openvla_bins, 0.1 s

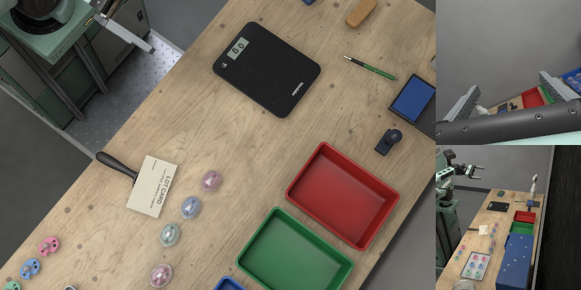R -69 -190 686, 82 56 -8, -55 83 9, 110. Camera 1102, 0 -26 -97

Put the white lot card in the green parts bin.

128 128 128 128 128 128 204
